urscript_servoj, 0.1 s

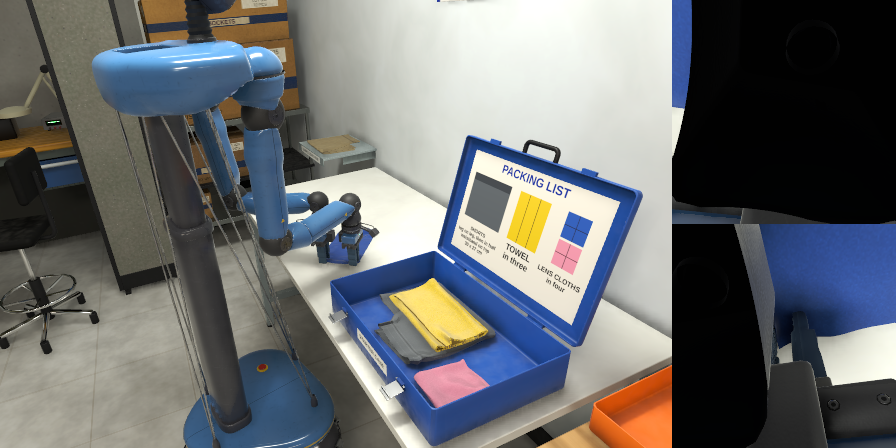R joints -11 -9 105 1 -95 -114, 383 -154 13, 3 2 -100, 82 57 4, 17. L joints -51 1 95 -2 -95 -4, 313 -66 13, 3 1 -100, -82 -57 -3, 22. Torso joints 737. Base. Camera -447 -1327 850, 49 76 -43, 82 -57 -7
servoj([-0.1880, -0.1492, 1.8318, 0.0168, -1.6499, -1.9906]) # right
rq_move(208) # right
servoj([-0.8969, 0.0209, 1.6538, -0.0301, -1.6660, -0.0645]) # left
rq_move(195) # left
set_torso([0.737])
set_base([0.000, 0.000, 0.0000])

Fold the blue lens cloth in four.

servoj([-0.1883, -0.1413, 1.8127, 0.0169, -1.6466, -1.9900]) # right
servoj([-0.8830, 0.0252, 1.6377, -0.0217, -1.6608, -0.0773]) # left
rq_move(205) # left
set_base([0.000, 0.000, 0.0001])
